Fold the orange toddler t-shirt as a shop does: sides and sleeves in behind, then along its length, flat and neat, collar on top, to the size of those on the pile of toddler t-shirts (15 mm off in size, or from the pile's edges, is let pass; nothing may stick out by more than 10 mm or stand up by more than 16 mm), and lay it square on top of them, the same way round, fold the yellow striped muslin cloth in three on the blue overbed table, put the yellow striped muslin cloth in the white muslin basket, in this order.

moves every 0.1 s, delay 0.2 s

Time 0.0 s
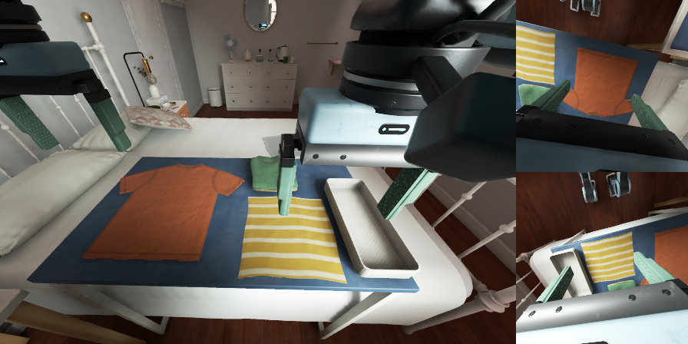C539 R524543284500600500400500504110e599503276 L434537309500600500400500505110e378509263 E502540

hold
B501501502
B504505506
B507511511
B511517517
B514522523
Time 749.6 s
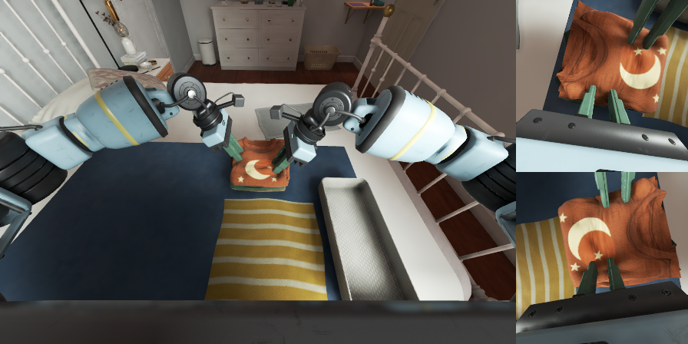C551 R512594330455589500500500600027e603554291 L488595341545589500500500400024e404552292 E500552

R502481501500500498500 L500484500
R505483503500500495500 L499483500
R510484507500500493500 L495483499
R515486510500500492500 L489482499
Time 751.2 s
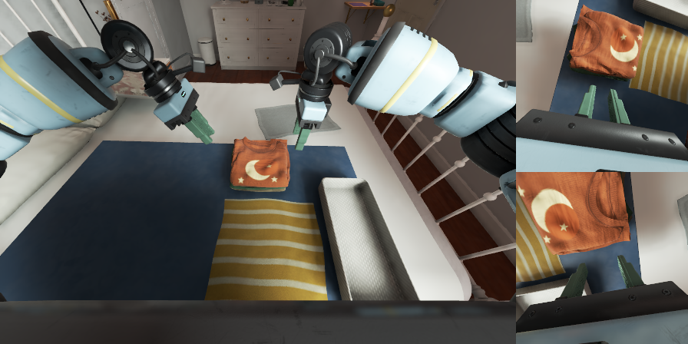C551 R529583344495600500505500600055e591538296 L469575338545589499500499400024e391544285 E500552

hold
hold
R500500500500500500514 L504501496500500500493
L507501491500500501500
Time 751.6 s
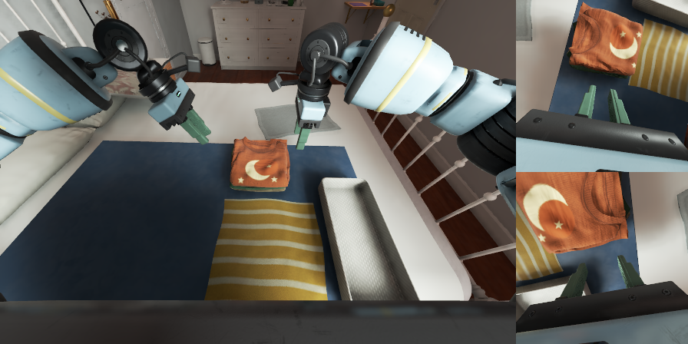C551 R529583345497600500505500600055e590538296 L468575337545589499500499400024e390544285 E500552

R500501499 L510501488500500502493
R500501498 L513500486
R501502497500499499500 L516501484501499501497
R501502498 L518501482501499502500e503495502
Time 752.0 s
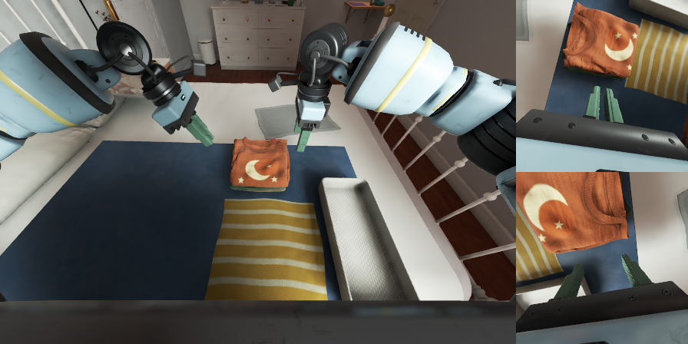C551 R529583344497600500505500600069e591538296 L473575332544590499500500400010e391544285 E500552

R500503498 L520501480500500502500
R500504497 L523502479500500502500
R500506496500500499500 L527506477500500503500
R500507496 L531509474500500503500
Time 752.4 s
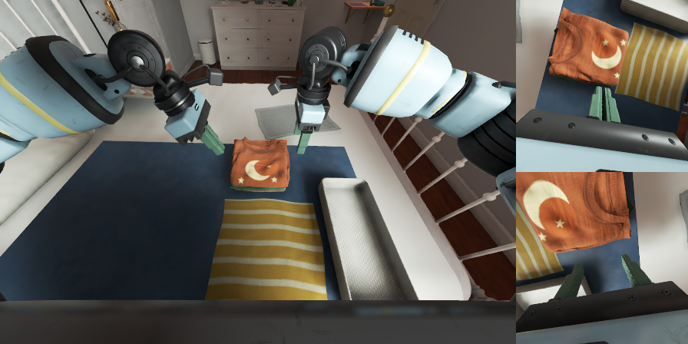C551 R529585343498600500504500600069e591538296 L481576324541591501501500400003e393543287 E500552

R500510495 L533514473500500503500
R500512495500500499500 L534518474500500503500
R500513496 L530521479500500503500
R500513497 L524522486500500503500
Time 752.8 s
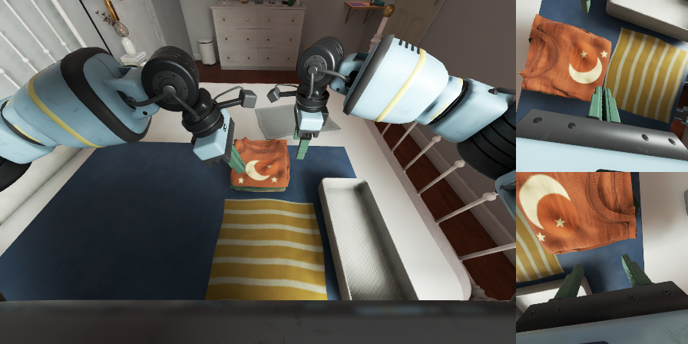C551 R529589341499600500504500600069e592540296 L496582312537593501501500400003e402544292 E500552

R500514497 L517521493
R499514498 L512520497e509508503
R499513499 L507520499e504507501
R499511499 L505519500
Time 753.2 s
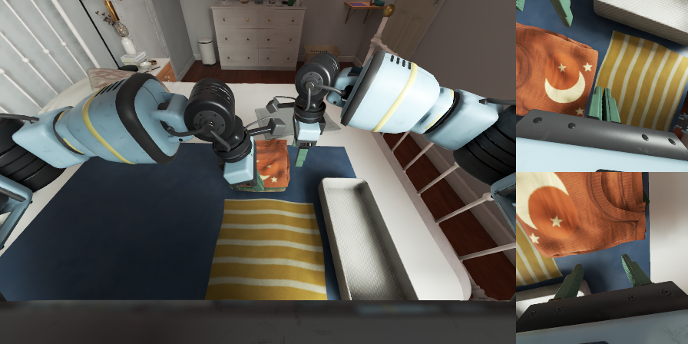C551 R529595340500600500504500600069e593543296 L504591308534594500500500400003e409547294 E500552

R500510500 L503517500
R500509500 L501514500
R500505500 L500508500
hold
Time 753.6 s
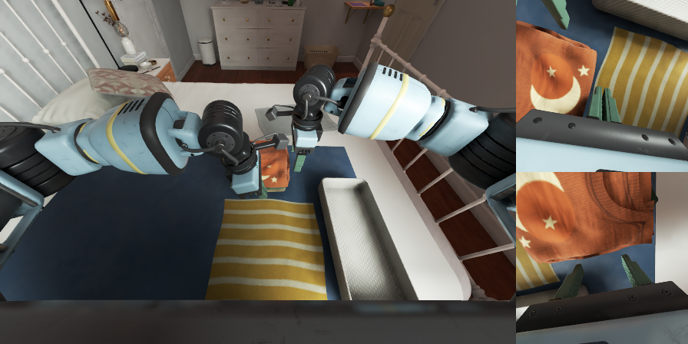C551 R529599340499600500504500600069e593546296 L505599308534594500500500400003e410551294 E500552

hold
R499500500 L500500500501500499500
R499500500500501500500 L500499501501500497500
R498500500 L500499502501500496500
R498500500500500501500 L500499503502500495500
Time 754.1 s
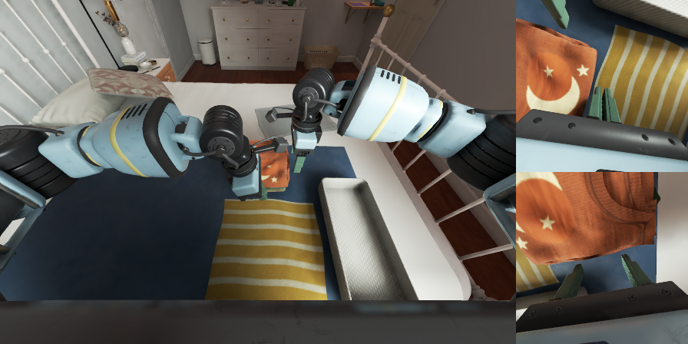C551 R529600340499600500504500600069e592546296 L505599308536593501500501400003e409552294 E500552

R497500500 L500500503503500493500
R497500500500501501500 L499500503503500493500
R496500500500501501500 L499500502503501493500
R497500501500500501500 L499499504502501494500
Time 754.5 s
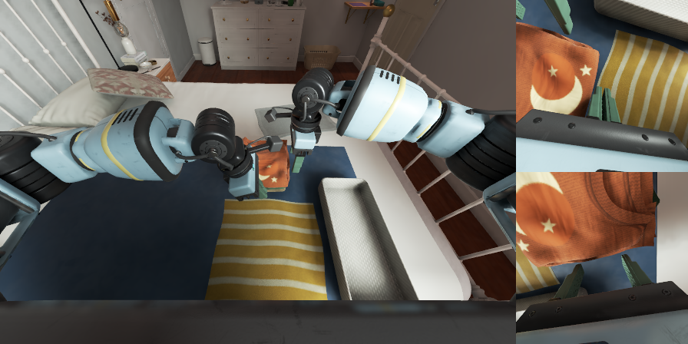C551 R528600340499600500505500600069e592546296 L505599309544590504501504400003e405554292 E500552

R497500501500500501500 L500500503501500496500
R497500501 L499500503
R497500502 L498500503500500499500
R497500503 L497500504
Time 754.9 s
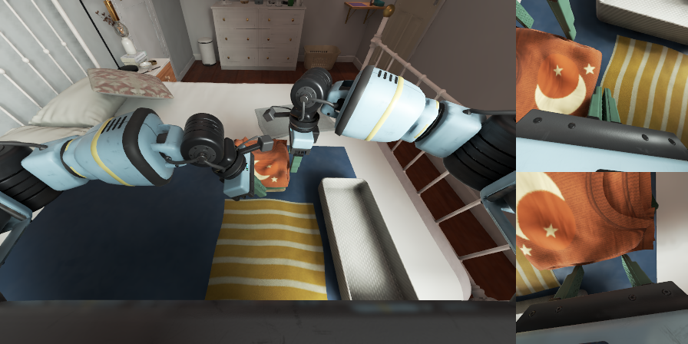C551 R526600340497600500506500600069e591546296 L505599311550586506501507400003e402556290 E500552

R497500503 L498501503
R497500503 L498500502
R498500502 L498500502
R499500501 L498500502500500499500
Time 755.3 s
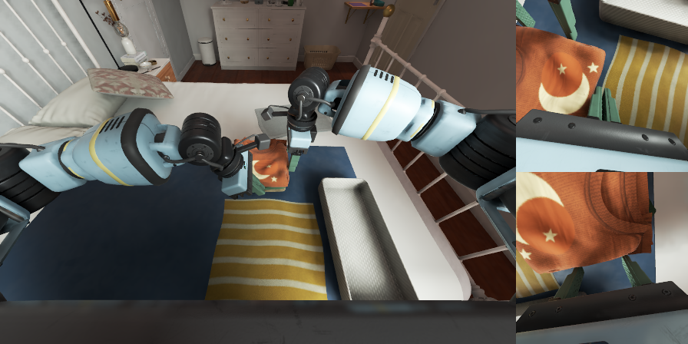C551 R525600341497600500506500600069e590546297 L504599312551586506500507400003e401556290 E500552

hold
hold
hold
R499500501 L499500501
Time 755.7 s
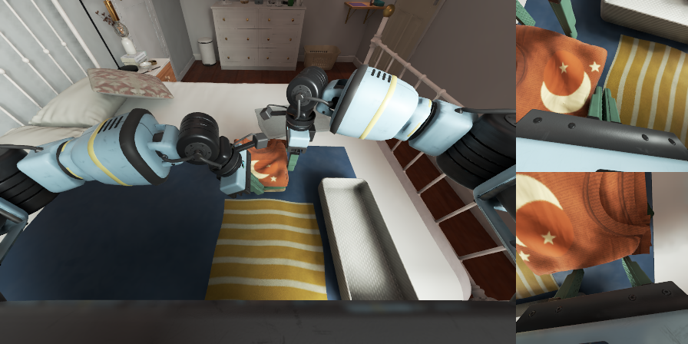C551 R525600341497600500506500600070e589546297 L503599313551586506500507400003e401557289 E500552

hold
R498500501 L499500501
L499500502
R498499502
R498499502 L498499502
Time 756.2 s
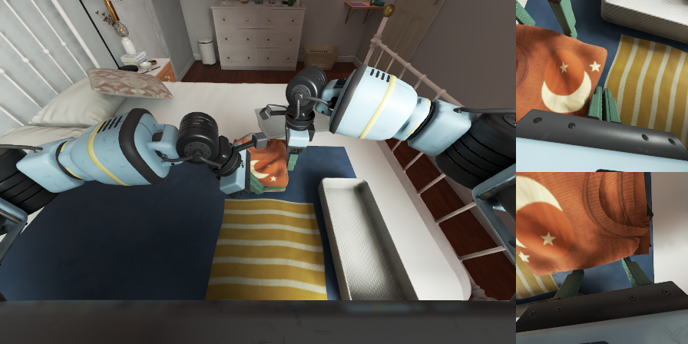C551 R524600342497600500506500600070e588546297 L503599313551586506500507400003e400557289 E500552

R498500501
R498500501500499501500 L499500502
L499500501
R499500501 L499500501
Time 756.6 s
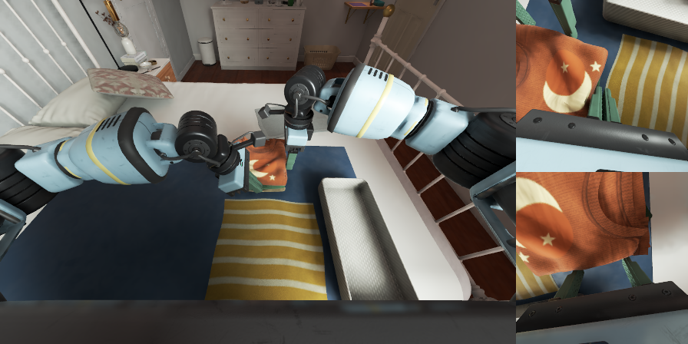C551 R524600342497600500505500600070e588546297 L502599314551586506500507400003e400557289 E500552

hold
hold
hold
hold
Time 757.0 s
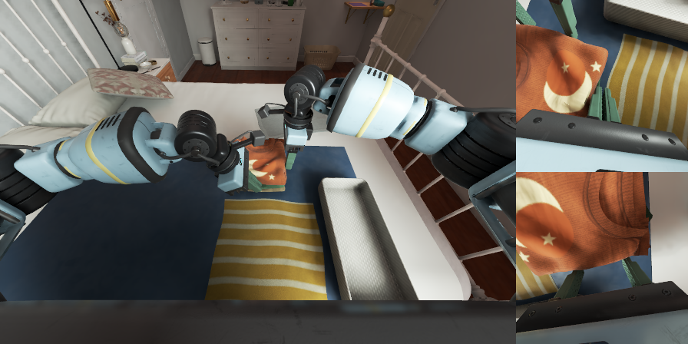C551 R523600343496600500505500600070e587546297 L502599314551586506500507400003e400557289 E500552

R505500500 L499500493
R510499499 L499499487
R512499499 L498498488500500501500
R511498499501500501500 L496496491
R508495499501500503500 L492492495499501501500
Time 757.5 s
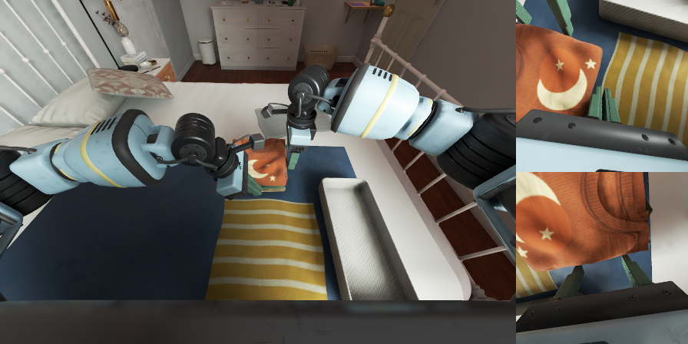C551 R526599343496600500505500600069e590546297 L502598310551586506500507400003e399556288 E500552

R505491499500500505500 L489487498497501502500
R503486498500500506500 L485481499497500502500
R503482497500500506500 L482479500497500502500
R502478496501500507500 L480479500497500502500e488484495
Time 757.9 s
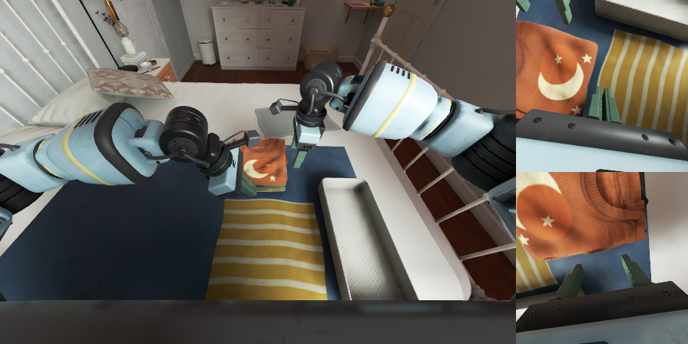C551 R529596342490599501505500600069e596546294 L497593309549587503500504400003e396553287 E500552

R502477496501500507500e514492494 L480480501497500502500
R501480496500500508500e513492494 L480482505498500502500
R499482496500499508500e513496493 L481484509
R500485494500498509500 L482486514
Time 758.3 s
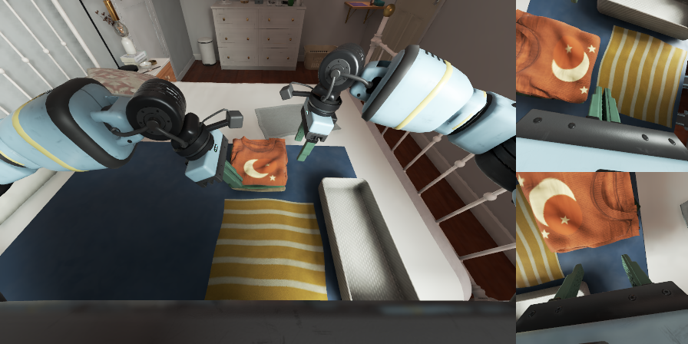C551 R530586340479598502505499600069e601542292 L488584310546589500500500400003e390547285 E500552

R500485494500498509500 L483487517
R500487493500498508500 L484489519
R499488493500498507500 L485491520500500501500
R499490493500499507500 L487492520
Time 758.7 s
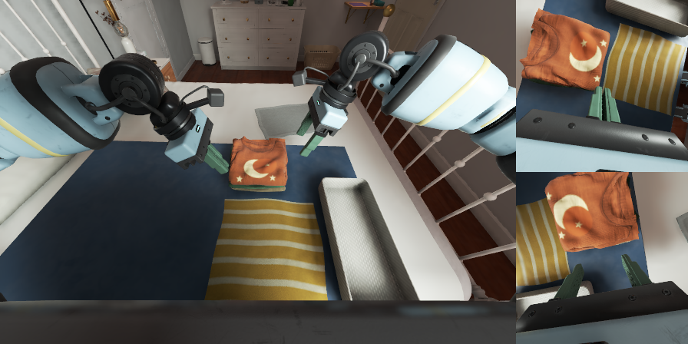C551 R530579337467594501502499600069e607543289 L481578317546589500500500400003e387544283 E500552

R500492493500499506500 L489493518
R500493494500499505500 L491494516
R500494496500499504500 L492496513
R500497498 L495498508
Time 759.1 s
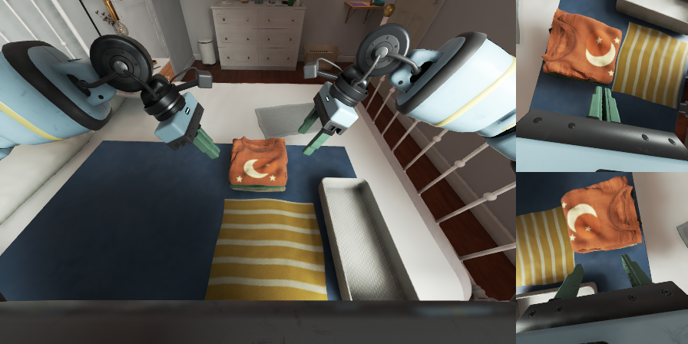C551 R529575334458591501501499600069e610544287 L475575325545589500500500400003e388543283 E500552

hold
hold
hold
R496501504500500500493 L503501506500500501506
R491503508 L507501513
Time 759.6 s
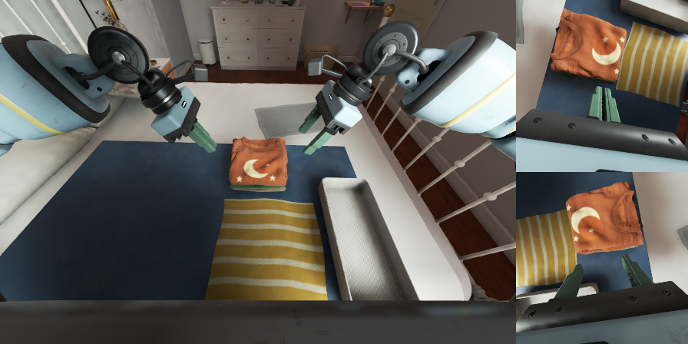C551 R529575334457590501500499600069e611544286 L474575327545589500500500400003e388543283 E500552

R488505511500500499493 L509503518500500502500
R487506513500500498493 L509505521
R486507513500500498493 L510506522500500502500
R485510513500500498493 L511509523500500502500
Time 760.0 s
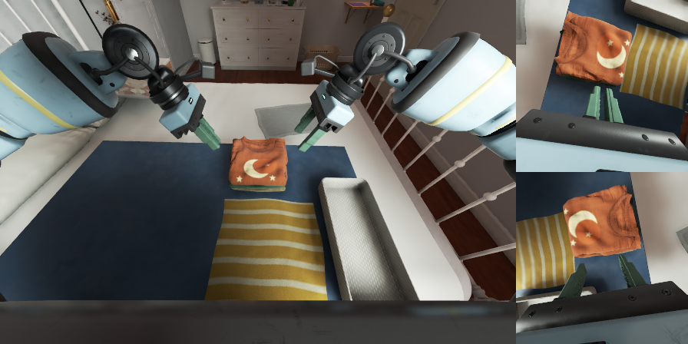C551 R525576338457591500500499600055e605544290 L477576333543590500500500400009e394543287 E500552

R486513513500500498493 L511511522500500502500
R488514512500500498493 L509514520500500503500
R490515509500500498493 L507516516
R493516507500500498493 L506517513501499503500
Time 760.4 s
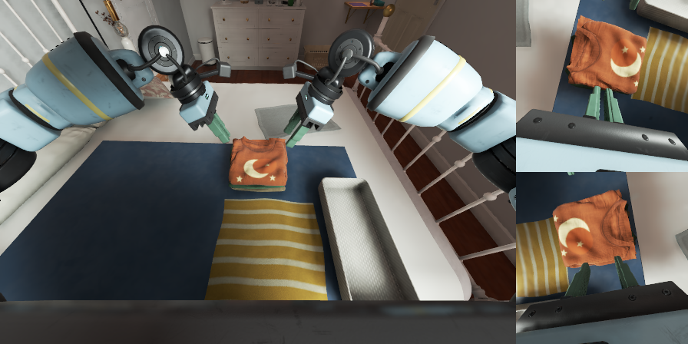C551 R519581343460592500500500600041e597545294 L481580342540591499500500400009e404544292 E500552

R496517504500500499493 L504517508
R498516502500500499493 L502517504500500502500
R499516501500500499493 L500518502
R499516500500500500493 L500517501e499504499
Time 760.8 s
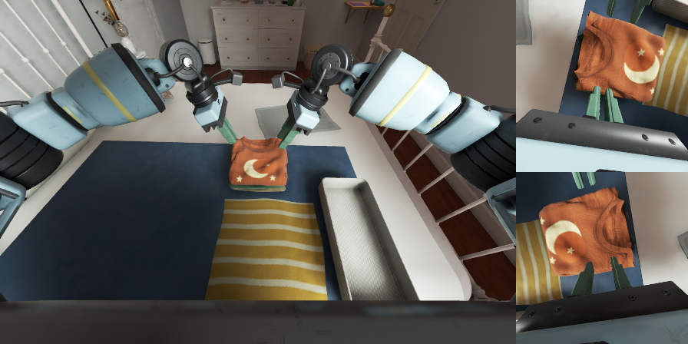C551 R517588346463593500499500600027e594548295 L484587347537593500500500400009e408546294 E500552

R500515500500500500493 L500516500
R501512500500500500493 L500513500
R500507500500500500493 L500508500
L500503500
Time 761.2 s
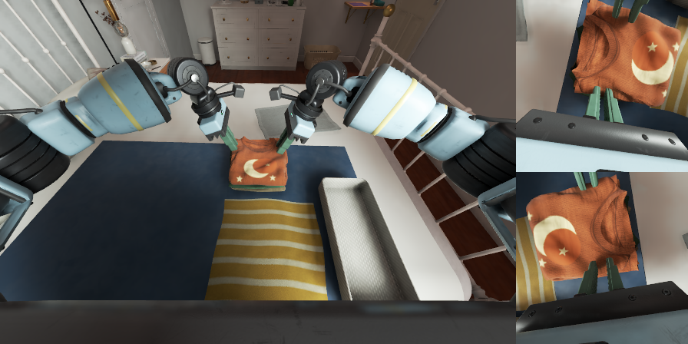C551 R516594346463593500499500600014e594551295 L484594347536593500500500400009e408548294 E500552

hold
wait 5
R500501500 L500501500
R500502500 L500502500
R500503500 L500502500
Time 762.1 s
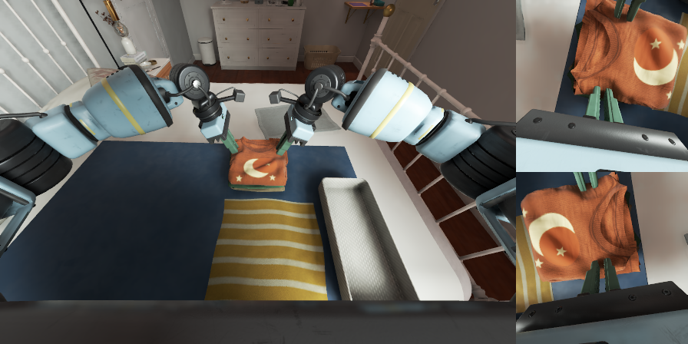C551 R516595346463593500499500600010e594551295 L484596347536593500500500400009e408549294 E500552

L500502500
hold
R501502500500500500497
R501503500 L500502500
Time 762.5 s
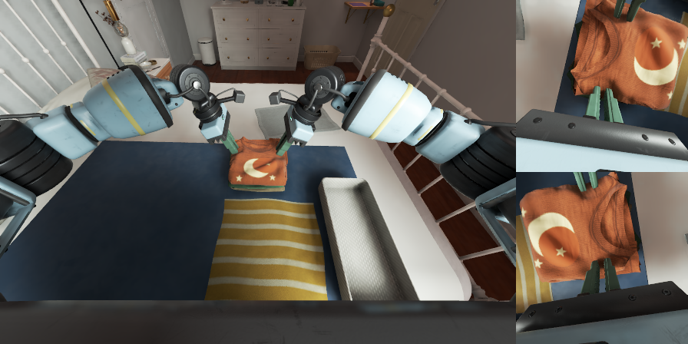C551 R516596346463593500499500600011e594551295 L484596347536593500500500400009e408549294 E500552

R500503500500500500505
hold
L500502501
hold
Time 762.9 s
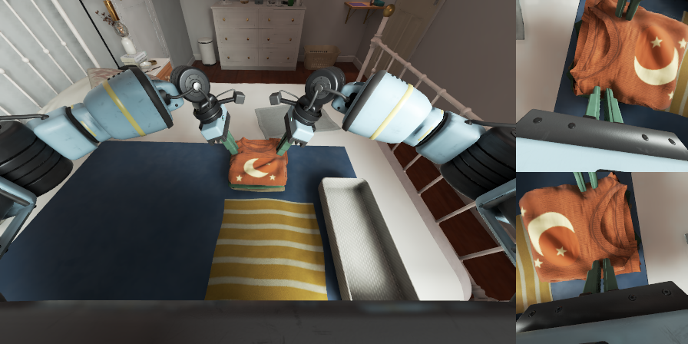C551 R516596346463593500499500600010e594552295 L484597347536593500500500400009e408549294 E500552

hold
R500502501 L500500500
R500499501 L500497500
R500495500 L500493500
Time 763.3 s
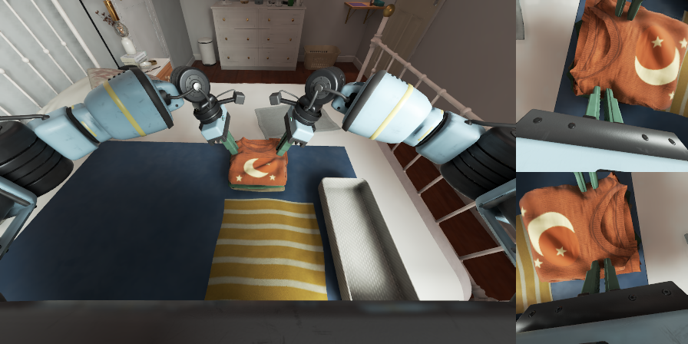C551 R516596346463593500499500600010e594552295 L484597348536593500500500400009e408549294 E500552

R500491500 L500490500
R500488500 L500488500
R500488500 L500488500
R500490500 L501488500
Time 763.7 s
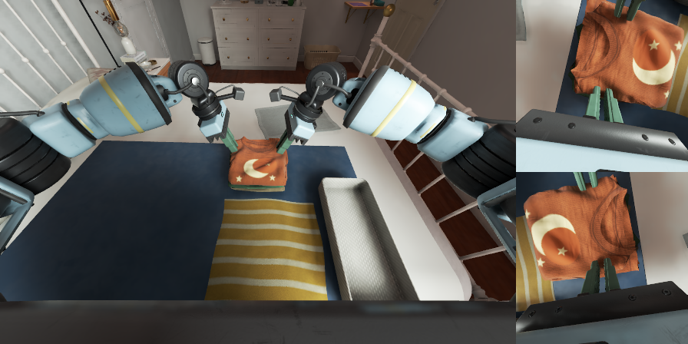C551 R517593346463593500499500600010e594550295 L484593347536593500500500400009e408547294 E500552

R500493499 L501491499
R499496497 L500495498
R499499491 L500498493
R500500485 L500500487
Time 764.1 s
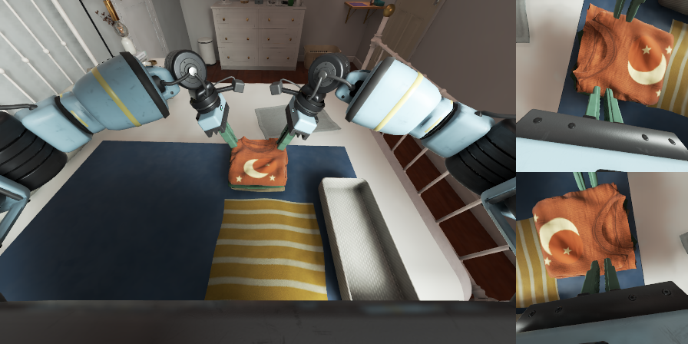C551 R516589345463593500499500600010e594548295 L484589347536593500500500400009e408546294 E500552

R500500482500501500500 L500501482
R499500482 L500500481500500499500
R500500487 L500500485
R500501492 L500501490
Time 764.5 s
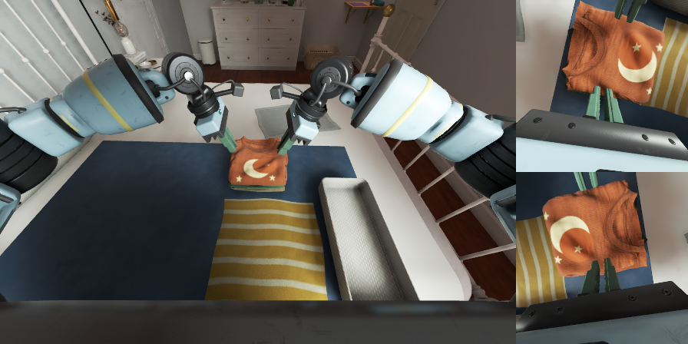C551 R516589338463593500500500600010e598549293 L484589340537593500500500400009e403546292 E500552

R500504497 L500504496
R500508499 L500507499
R500511500 L500510500
R500512500 L500512500
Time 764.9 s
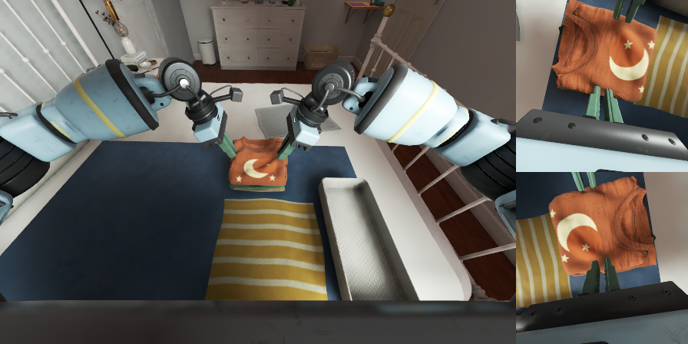C551 R516591336463593500500500600010e600550292 L484591337537593500500500400009e402547291 E500552

R500510500 L500511500
R500508500 L500509500
R500505500 L500505500
hold
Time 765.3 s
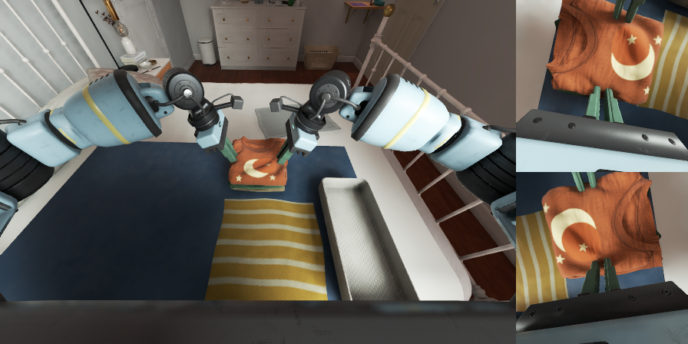C551 R516595336463593500500500600010e600552292 L484595337537593500500500400009e402550291 E500552

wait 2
L500501500
R500502500 L500502500
hold
R500502500 L500502501
R500503500
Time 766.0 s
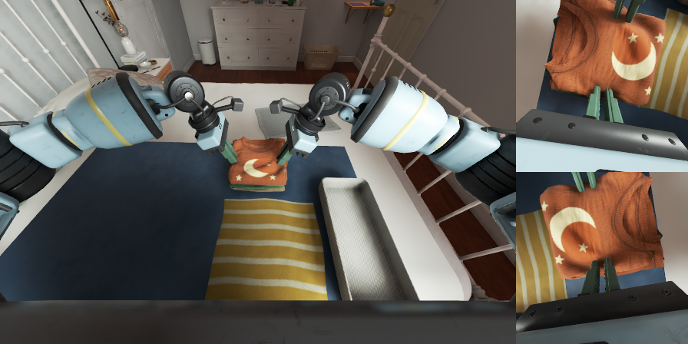C551 R516596336463593500500500600010e600552292 L484596337537593500500500400009e402550291 E500552

L500502500
hold
L500502500
L500502500
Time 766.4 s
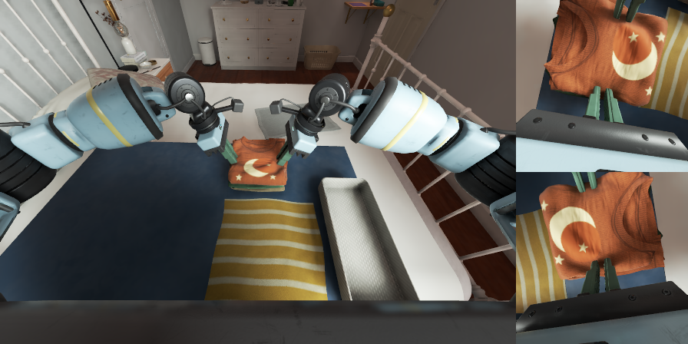C551 R516596336463593500500500600010e600553292 L484596338537593500500500400009e402550291 E500552

L500502500
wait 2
R500499500 L500498500
R500495500 L500494500
R500491500 L500489500
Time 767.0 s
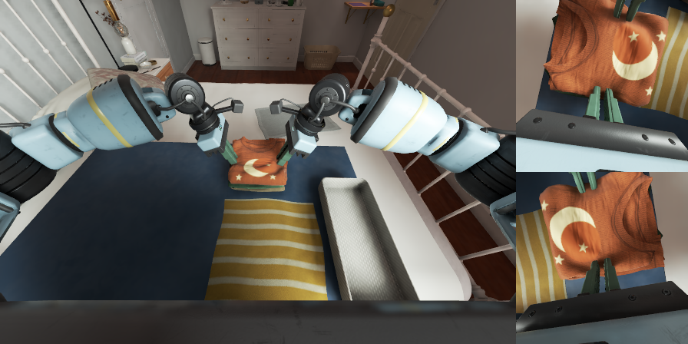C551 R516596336463593500500500600010e600552292 L484597337537593500500500400009e402550291 E500552

R499488500 L500487500
R499488500 L501487500
R500489500 L501488500
R500492499 L500491500
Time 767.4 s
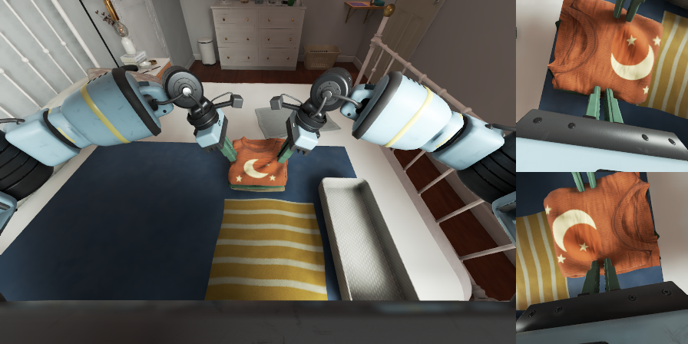C551 R516592336463593500500500600010e599550292 L484592337537593500500500400009e402548291 E500552

R500495498 L500495498
R499498492500500501500 L500498492
R497499486 L500500485500500499500
R497500483500499501500 L500500482
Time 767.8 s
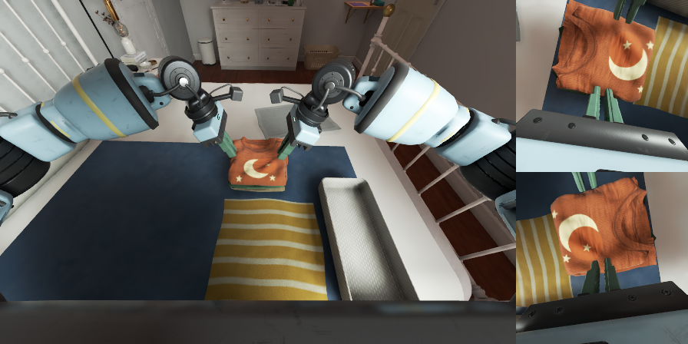C551 R516589335463593500500500600010e600549292 L484589337537593500500500400009e401547291 E500552

R497500484 L499500482
R498501489 L500501487500500499500
R498503494 L500502492
R499506498 L500505497
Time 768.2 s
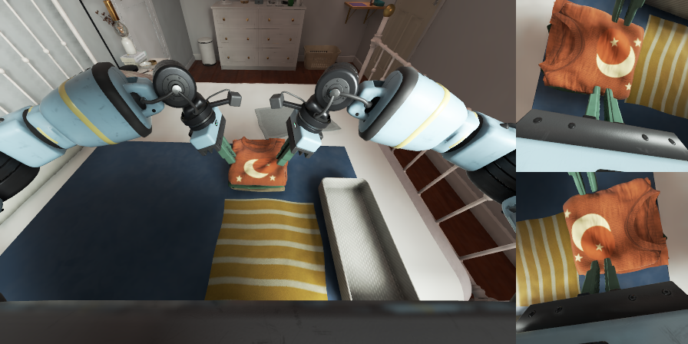C551 R515589328462592500499500600010e602550291 L484589329538592500500500400009e397548289 E500552

R500509500 L500509499
R501511500500500501500 L500512500
R500512500 L500512500
R500511500 L500511500
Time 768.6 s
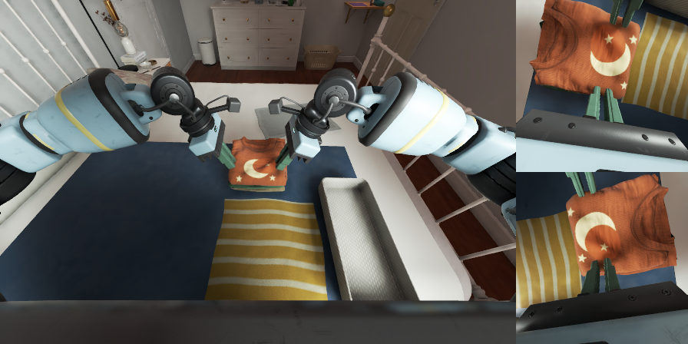C551 R515592327461592499499500600010e603552291 L484591328539592500500500400009e397549288 E500552

R500509500 L500509501
L500506500
R501503500 L500502500
hold
